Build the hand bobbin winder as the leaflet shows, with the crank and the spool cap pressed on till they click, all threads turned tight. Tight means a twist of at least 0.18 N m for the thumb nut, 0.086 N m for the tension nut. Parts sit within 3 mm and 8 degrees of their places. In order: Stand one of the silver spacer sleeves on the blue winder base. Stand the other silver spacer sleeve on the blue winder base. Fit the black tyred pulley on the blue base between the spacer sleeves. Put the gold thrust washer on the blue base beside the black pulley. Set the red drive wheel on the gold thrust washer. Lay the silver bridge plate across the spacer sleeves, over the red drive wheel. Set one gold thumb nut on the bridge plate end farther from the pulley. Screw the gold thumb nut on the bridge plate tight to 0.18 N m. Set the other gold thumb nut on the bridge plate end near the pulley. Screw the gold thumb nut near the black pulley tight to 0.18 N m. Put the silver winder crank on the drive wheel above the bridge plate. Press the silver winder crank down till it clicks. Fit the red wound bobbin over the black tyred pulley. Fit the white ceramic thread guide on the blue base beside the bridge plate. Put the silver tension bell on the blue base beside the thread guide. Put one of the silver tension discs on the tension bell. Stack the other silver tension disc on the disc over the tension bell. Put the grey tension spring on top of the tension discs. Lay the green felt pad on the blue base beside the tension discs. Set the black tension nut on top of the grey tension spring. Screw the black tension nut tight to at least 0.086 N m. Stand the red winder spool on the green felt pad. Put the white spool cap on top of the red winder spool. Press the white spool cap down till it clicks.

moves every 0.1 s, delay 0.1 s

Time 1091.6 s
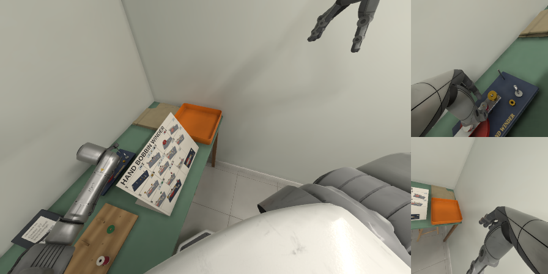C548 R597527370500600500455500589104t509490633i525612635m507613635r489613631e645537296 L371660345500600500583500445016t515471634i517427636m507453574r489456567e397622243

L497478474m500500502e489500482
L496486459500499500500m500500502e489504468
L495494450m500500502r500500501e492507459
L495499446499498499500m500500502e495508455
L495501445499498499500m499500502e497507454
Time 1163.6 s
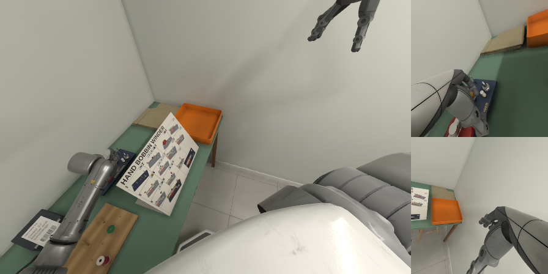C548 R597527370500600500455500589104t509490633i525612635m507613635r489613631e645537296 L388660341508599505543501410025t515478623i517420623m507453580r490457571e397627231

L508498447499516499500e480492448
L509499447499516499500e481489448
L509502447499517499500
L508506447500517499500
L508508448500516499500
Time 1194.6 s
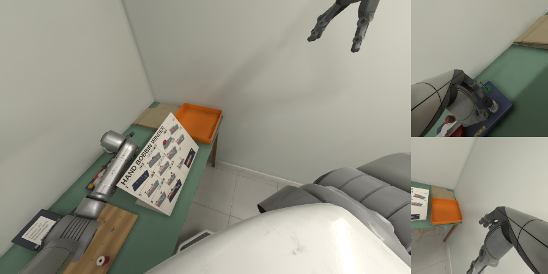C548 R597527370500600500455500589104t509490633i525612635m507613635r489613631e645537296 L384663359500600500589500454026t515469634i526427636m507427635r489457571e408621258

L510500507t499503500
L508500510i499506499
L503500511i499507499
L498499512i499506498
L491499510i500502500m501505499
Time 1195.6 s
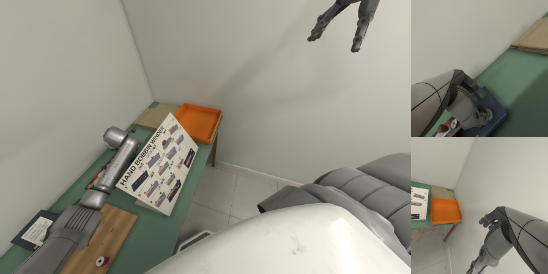C548 R597527370500600500455500589104t509490633i525612635m507613635r489613631e645537296 L382663365500600500589500454036t514479635i525427635m507427635r490457571e408618263

L497500485t502489499
L506500487t502490499
L513499491
L516499495t500501500
L513499502t499503500
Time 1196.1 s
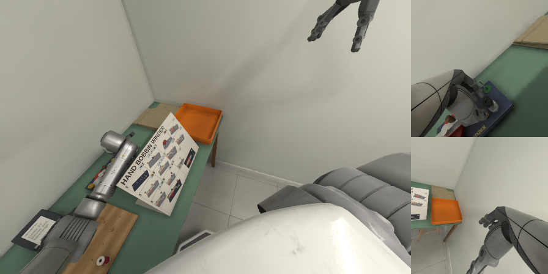C548 R597527370500600500455500589104t509490633i525612635m507613635r489613631e645537296 L384663359500600500589500454025t515468634i525427635m507427635r490457571e408621258

L510500508
L507500511i500507499
L504500511i500508499
L498500511i500507499m500504499
L491499510i500501500m500505499
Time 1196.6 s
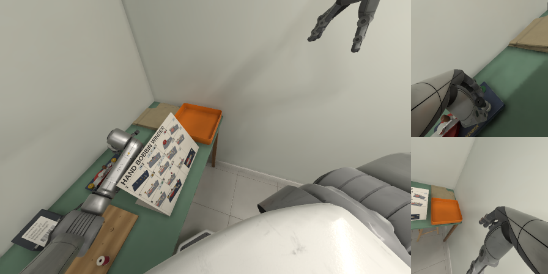C548 R597527370500600500455500589104t509490633i525612635m507613635r489613631e645537296 L388663363500600500589500454030t515471634i526427635m507423636r490457571e411619262

L486499505m500504499
L485498499i500497500m500501500
L488499492m500499500
L489500486i500499500
L492500484t501492499
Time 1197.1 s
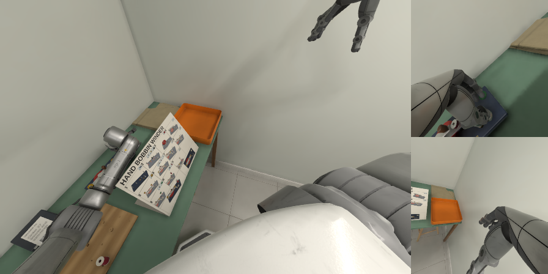C548 R597527370500600500455500589104t509490633i525612635m507613635r489613631e645537296 L382663365500600500589500453036t514479635i526427635m507427635r489457571e408618263

L496500485t502490499
L506500488t502491499e498504492
L513499491
L515499496t500501500
L512499502
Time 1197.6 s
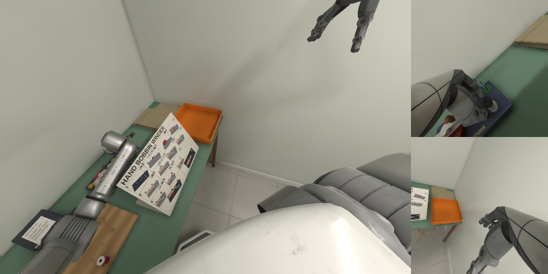C548 R597527370500600500455500589104t509490633i525612635m507613635r489613631e645537296 L384663359500600500589500454026t515469634i526427635m507427635r490457571e408621258

L510499508t499503501
L508500511i500507499
L503500511t500501500i499508499m500501500
L498499511m500504500
L491499509i500501500
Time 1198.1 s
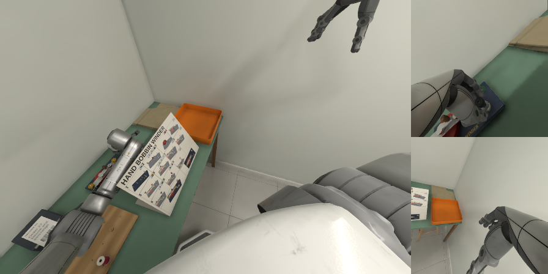C548 R597527370500600500455500589104t509490633i525612635m507613635r489613631e645537296 L387663363500600500589500454030t515472634i526428635m507423636r489457571e411619262

L486499505i500498500m500503499
L486499499m500500499
L489499492m500499500
L489499487t501495499e498506492
L490499485t501492499
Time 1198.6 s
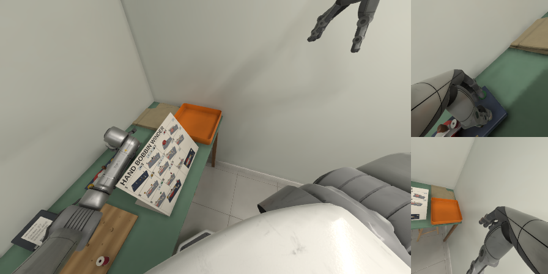C548 R597527370500600500455500589104t509490633i525612635m507613635r489613631e645537296 L382663365500600500589500453035t514478635i525427635m507427635r490457571e409617264

L497500486t502489499
L505500487t502490499
L506500492t501493499
L503499496t500501500
hold
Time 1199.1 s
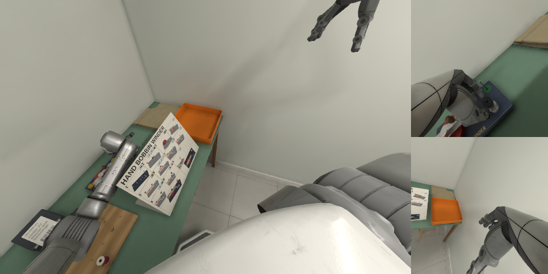C548 R597527370500600500455500589104t509490633i525612635m507613635r489613631e645537296 L382663360500600500589500454025t516468634i525427635m507427635r489457571e409621259

Lt499504501
L500500498
L506500497
L513499498
L513499503
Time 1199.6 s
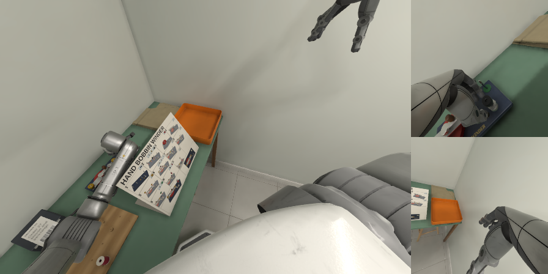C548 R597527370500600500455500589104t509490633i525612635m507613635r489613631e645537296 L384663359500600500589500454030t515472635i525426635m507427635r490457571e410622258

L510499508
L507500510i500507499
L505500511i500508500
L498500511i500506500m500504499
L490499510i500501500m500506499
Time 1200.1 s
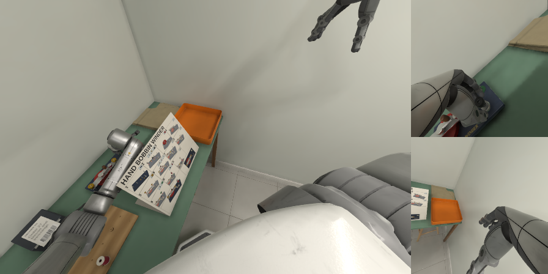C548 R598527370500600500455500589104t509490633i525612635m507613635r489613631e645537296 L388663363500600500589500454031t515472635i526427635m506422636r489457571e413620263

L485499504i500498500
L485498499m500501500
L488499492m500499500
L489499487t501495499
L492499485t502491499
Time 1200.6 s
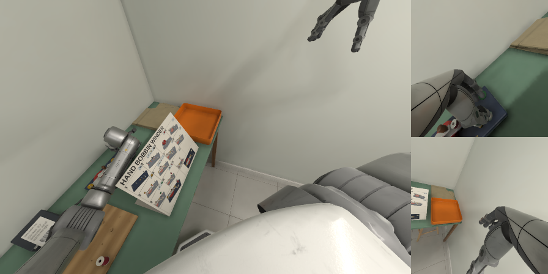C548 R597527370500600500455500589104t509490633i525612635m507613635r489613631e645537296 L382663365500600500589500454036t514479635i526427636m506428635r489457571e410618264

L498500486t502489498
L506500488t502490498e498505491
L512500490t501493499
L514499495t500501500
L513499502t499503501
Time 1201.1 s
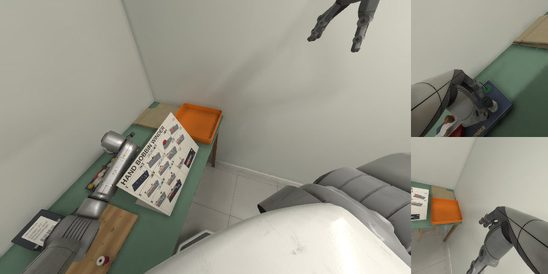C548 R597527370500600500455500589104t509490633i525612635m507613635r489613631e645537296 L384663359500600500589500454025t516468633i526427636m506427635r490457571e409621258

L511499508t499504501i500503499
L508499511i499507499
L503499512i499508498
L498500511i499506499m501504499
L491499509i500501500m501505499
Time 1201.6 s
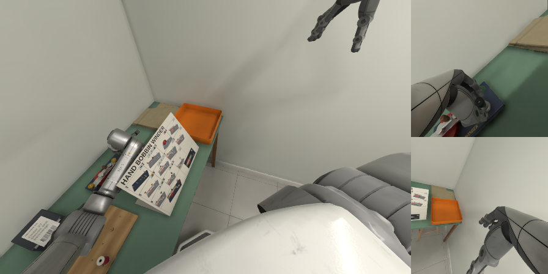C548 R597527370500600500455500589104t509490633i525612635m507613635r489613631e645537296 L388663364500600500589500454030t515472634i525427635m506423636r489457571e412620263

L485499505i500498501
L485499499m500501500
L488499492m500499500
L489499487t501495499
L491500485t502491499
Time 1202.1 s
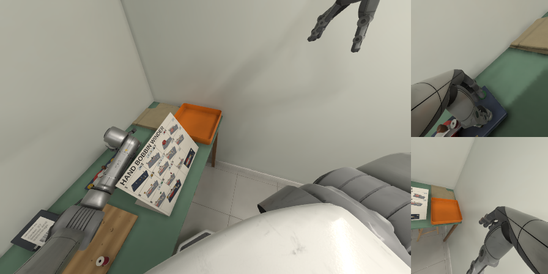C548 R597527370500600500455500589104t509490633i525612635m507613635r489613631e645537296 L382663365500600500589500454035t514479635i525427636m507428635r490457571e410618264

L498500486t502488498
L506500487t502489498
L513499491t501493498
L516499495t500499500
L513499502t499503501
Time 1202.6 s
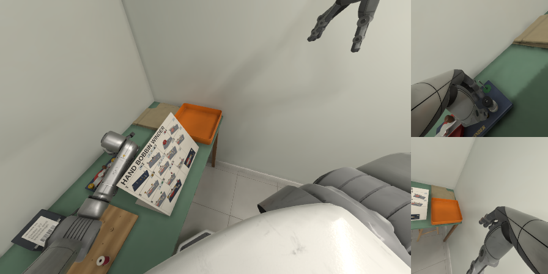C548 R597527370500600500455500589104t509490633i525612635m507613635r489613631e645537296 L384664360500600500589500454025t516468633i525427636m507427635r490457571e410622259

L510500507t499504501i500503499
L507500510i500507498
L505500511i500508498
L498500511t500501500m500504499
L491499510i500501500m500505499e495488512
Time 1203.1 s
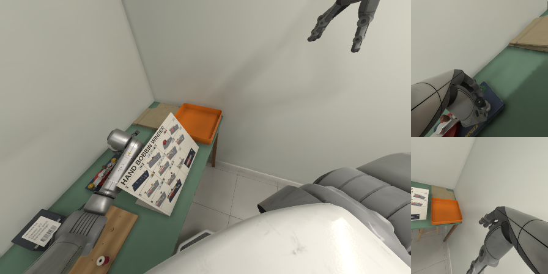C548 R597527370500600500455500589104t509490633i525612635m507613635r489613631e645537296 L388664363500600500589500454030t515471634i526427635m507423636r490457571e413620263

L486498505i500499500e493490508
L485498499i500498501e493495502
L488499492m500499500
L489500487
L492500485t501492499
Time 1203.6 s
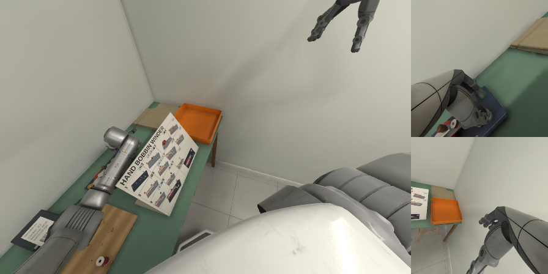C548 R597527370500600500455500589104t509490633i525612635m507613635r489613631e645537296 L382663365500600500589500453035t514479635i526427636m507427635r490457571e410618264

L497500485t502490499
L505500487t502490499
L513499491t501495499
L515499496t500501500
L512499502
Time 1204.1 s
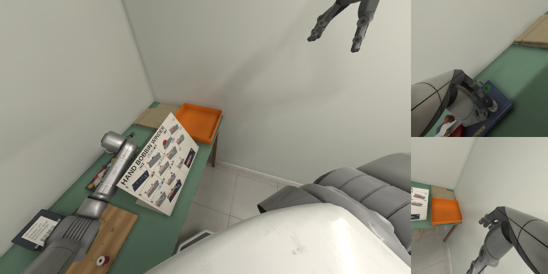C548 R597527370500600500455500589104t509490633i525612635m507613635r489613631e645537296 L384664359500600500589500454026t515469634i526427636m507426635r490457571e410621258

L510500508t499503501
L508500511i500507498
L503499511i499508498m500501500
L498500511
L491499509i500501500m500505499
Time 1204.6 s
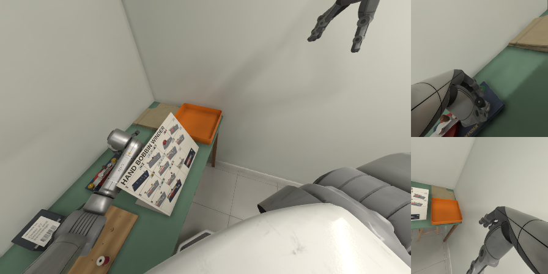C548 R597527370500600500455500589104t509490633i525612635m507613635r489613631e645537296 L387664364500600500589500454030t515472634i526428635m507423636r490457571e413620263

L485499505i500498501
L485499499m500501500
L488499492
L489499487t501495499m500499500
L491499485t502491498
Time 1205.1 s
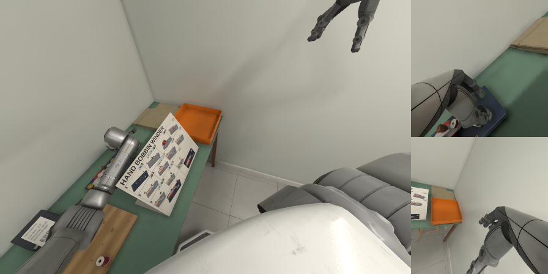C548 R597527370500600500455500589104t509490633i525612635m507613635r489613631e645537296 L382664365500600500589500454035t514479635i525427636m507427635r489457571e410618264

L498500486t502488498
L505500487t502489498
L506499492t501493499
L503499496t500500501
Lt499503501
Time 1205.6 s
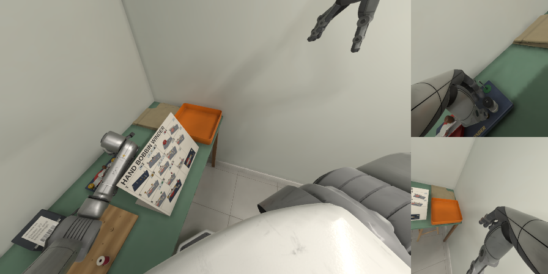C548 R597527370500600500455500589104t509490633i525612635m507613635r489613631e645537296 L382664360500600500589500454024t516467633i525427636m507427635r490457571e410621259

Lt499504501
L500499498
L506499497
L513499497e503501501
L513499502
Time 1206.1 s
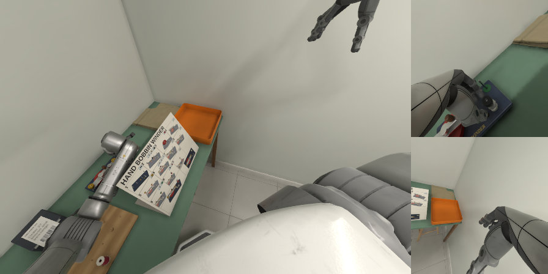C548 R597527370500600500455500589104t509490633i525612635m507613635r489613631e645537296 L384664359500600500589500454028t515471634i525427636m507427635r490457571e410622258

L509500508
L508500511i500507499
L506499511i500508498
L500499512i500507498
L492499511i500505499m501505499
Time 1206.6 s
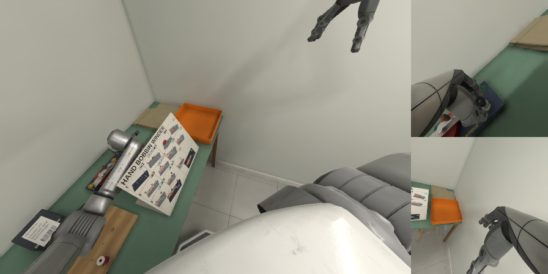C548 R598527370500600500455500589104t509490633i525612635m507613635r489613631e645537296 L388664363500600500589500454031t515472634i525426636m506423636r490457571e412620262

L486499506i500499501
L485499500m500501500
L487499493
L489499488i500499500
L491500485t501493499i500499500
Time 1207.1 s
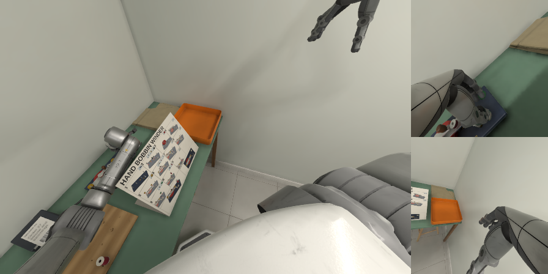C548 R597527370500600500455500589104t509490633i525612635m507613635r489613631e645537296 L382664366500600500589500453034t514477635i525428636m507427635r490457571e410618264

L494500484t502490498
L502500486t502489498
L511499489
L515500495t500500501
L514499500t499503501
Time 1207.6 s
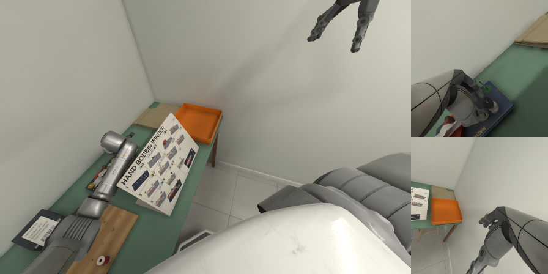C548 R597527370500600500455500589104t509490633i525612635m507613635r489613631e645537296 L383664360500600500589500454025t515469633i525427636m507427635r490457571e410622259

L511499505
L509500510i500505499
L506500512i500508498
L502499512i500508499
L495498512i500505499
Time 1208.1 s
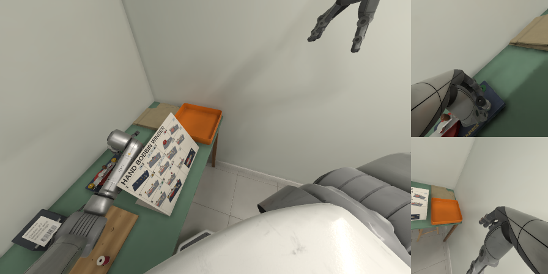C548 R597527370500600500455500589104t509490633i525612635m507613635r489613631e645537296 L388664364500600500589500454030t515471634i526427635m506424636r489457571e413620263

L488498509i500500501e494489510
L486499501i500498501
L486499494i500498500
L488499489
L489500485i500499500
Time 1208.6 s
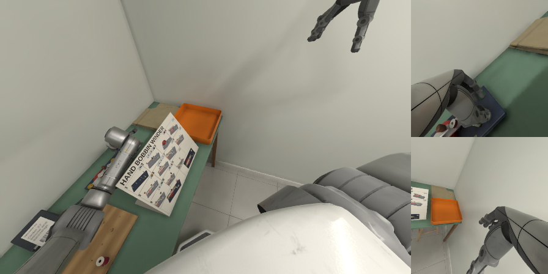C549 R597527370500600500455500589104t509490633i525612635m507613635r489613631e645537296 L383664366500600500588500453032t514475635i526428636m507427635r490457571e410617265

L493500483t501493499
L499500485t502490498
L507500488t501492498
L514500492t500498500
L515499499t500502501
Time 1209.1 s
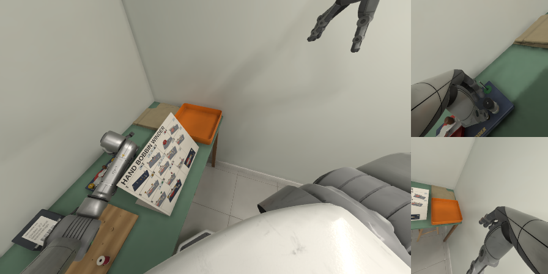C548 R597527370500600500455500589104t509490633i525612635m507613635r489613631e646537296 L383664359500600500589500454026t515469633i526427636m507427635r490457571e410622258

L511499504
L510499509i500504499
L508499511t500501500i500507498
L503499512i500508498
L498499514i499507499
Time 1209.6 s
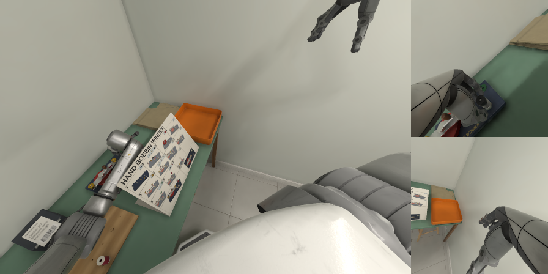C548 R597527370500600500455500589104t509490633i525612635m507613635r489613631e645537296 L387664362499600500589500454031t515471634i526423636m506426636r489457571e413621262

L490499510i500502500
L485499505i500499501
L485498497i500497501
L489498490
L489499486t501495499i500499500
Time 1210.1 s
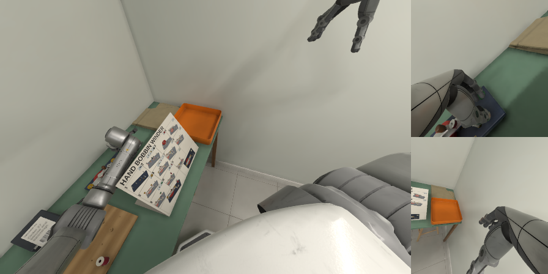C549 R597527370500600500455500589104t509490633i525612635m507613635r489613631e645537296 L383664366500600500589500453033t514476635i526428636m507427635r490457571e411617265

L490500485t501492499e491503490
L498500486t502489499
L505500487t502489499
L506499492t501493499
L503499496t500501500
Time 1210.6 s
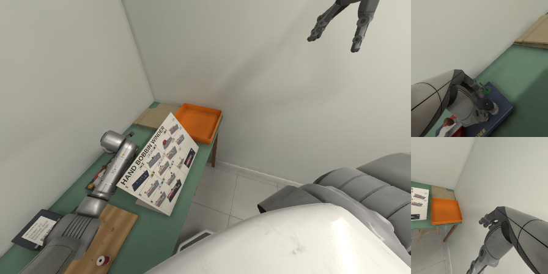C548 R597527370500600500455500589104t509490633i525612635m507613635r489613631e645537296 L382664360500600500589500454027t515470634i526427636m507427635r489457571e409621259

Lt499503500
Lt499504500
L500499498
L506499497
L513499498
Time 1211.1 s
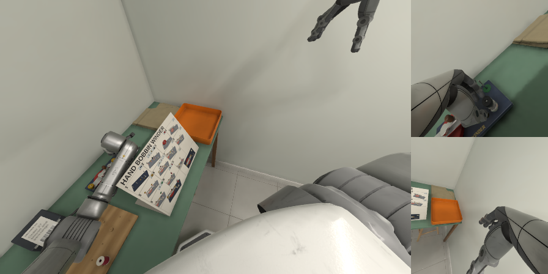C548 R597527370500600500455500589104t509490633i525612635m507613635r489613631e645537296 L383664359500600500589500454028t515471634i526427636m507427635r489457571e409621258

L513499502
L510500508
L508500511i500508498
L506499511i499509498
L500499513i499508499m501501500
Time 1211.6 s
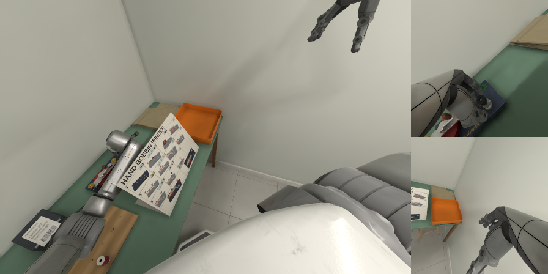C548 R598527370500600500455500589104t509490633i525612635m507613635r489613631e645537296 L387664362499600500589500454031t515472634i526423636m506426635r489457571e412621261

L493499512i499505499
L487499507i500499500m501504499
L484499500m500501500
L487499493i501497501
L489499487m500499500
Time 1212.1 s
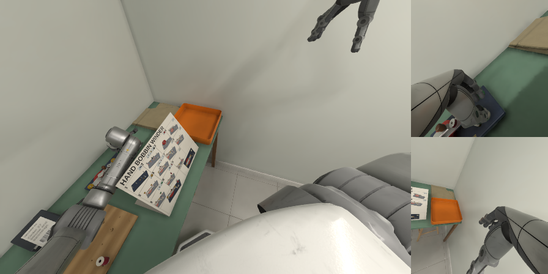C549 R597527370500600500455500589104t509490633i525612635m507613635r489613631e645537296 L383664366500600500589500453032t514477634i525428635m507427635r489457571e411618264

L491499484t501493500
L494500485t502490499
L502500487t502490499
L511499489t501493499e500505493
L515499494t500499500
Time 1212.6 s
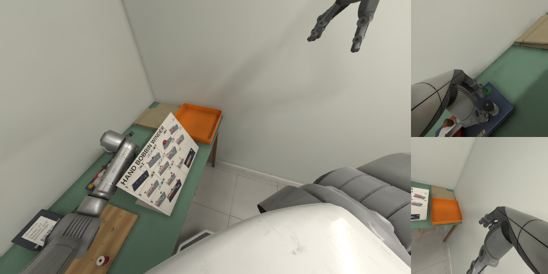C548 R597527370500600500455500589104t509490633i525612635m507613635r489613631e645537296 L381664361500600500589500454028t515471634i526427635m507427635r490457571e410621260

L514499500t500502500
L511500506t499503501
L509500510t500502500i499506499
L505499511t500501500i499508499
L502499512i499508499m500501500
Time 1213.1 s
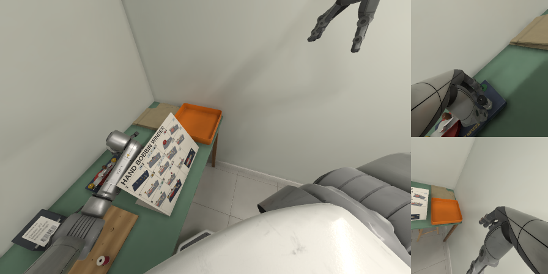C548 R597527370500600500455500589104t509490633i525612635m507613635r489613631e645537296 L387664361499600500589500454031t515471634i526422636m507426635r489457571e412621261

L495499511i499505499
L488499509i500499500m500504499
L486499502
L487499495
L489499489m500499500
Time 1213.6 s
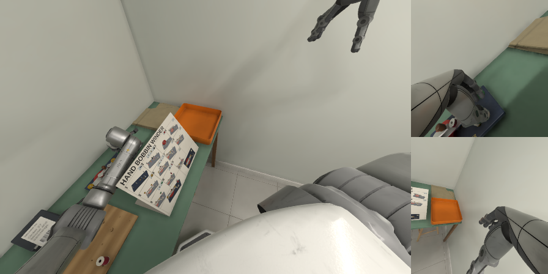C548 R597527370500600500455500589104t509490633i525612635m507613635r489613631e645537296 L384664366500600500589500453030t515474634i525428635m507427635r489457571e411617265

L489499485i500499500m500499500
L493499484t501492499
L500500486t502490499
L508500489t501492499
L514500492t500498500
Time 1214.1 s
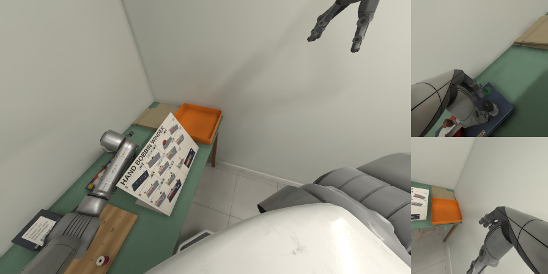C548 R597527370500600500455500589104t509490633i525612635m507613635r489613631e645537296 L382664360500600500589500454028t515471634i525427635m507426635r489457571e410621259

L515499498t500502500
L511499504
L509499509i500504499
L508500511i500507499
L503499512i500508499
